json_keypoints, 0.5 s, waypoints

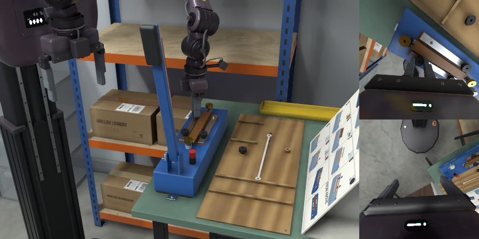R 267 -32 325, 0 0 -100, 0 100 0, 110. L 202 398 87, -1 0 -100, 83 -55 0, 22. Base. Camera 1037 -448 676, -65 60 -46, 69 72 -3
{"right": {"points": [267.3, -31.5, 444.8, 267.0, -96.9, 325.0, 267.0, 33.1, 324.6]}, "left": {"points": [202.8, 397.8, 206.9, 219.8, 385.9, 86.8, 184.4, 409.2, 87.0]}, "base": [0.0, 0.0, 0.000]}

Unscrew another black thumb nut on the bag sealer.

{"right": {"points": [267.8, -32.0, 444.6, 267.6, -97.3, 324.7, 267.7, 32.7, 324.5]}, "left": {"points": [203.9, 397.3, 208.0, 217.0, 406.8, 88.0, 189.4, 388.0, 88.1]}}
